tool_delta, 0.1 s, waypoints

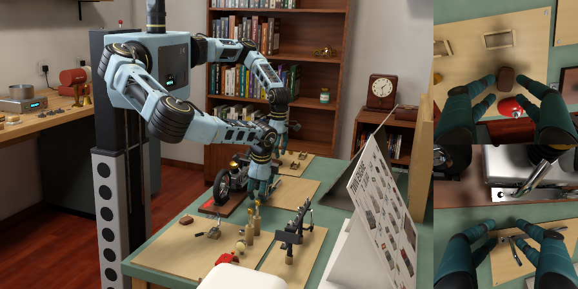R 148 540 1250, 6 95 31, 39 -30 87, 32, tips 19 -24 131, 19 24 131, -19 24 131, -19 -24 131. L 240 515 1589, 0 100 0, -53 0 -85, 32, tips 19 24 131, 19 -24 131, -19 -25 131, -19 25 131. Base. Camera 1370, 1 29 96, 100 -2 0

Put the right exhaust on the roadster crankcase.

R499499502499501500501t500500500i500500500m500500500r500499500 L499500500500500500501t500500500i500500500m500500499r500501500 B500500500
